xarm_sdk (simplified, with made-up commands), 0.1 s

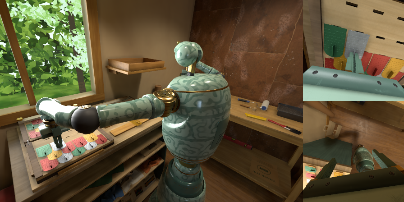R 337 -431 240, 0 1 -100, -86 -50 -1, 110. L 422 604 67, -5 1 -100, 0 -100 -1, 3. Base. Camera -266 687 567, 62 -68 -40, -72 -69 6
right.set_servo_cartesian([336.9, -431.3, 240.3, -179.6, 0.2, -59.9])
right.set_gripper_position(850)
left.set_servo_cartesian([421.6, 604.4, 66.7, -179.6, 2.7, 0.3])
left.set_gripper_position(22)
base.move(0.0, 0.0, 0.0)

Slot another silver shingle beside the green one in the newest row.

right.set_servo_cartesian([337.2, -431.3, 240.3, -179.6, 0.2, -59.8])
left.set_servo_cartesian([421.7, 605.2, 67.2, -179.6, 3.1, 0.3])
left.set_gripper_position(0)
base.move(-0.1, 0.2, 0.0)
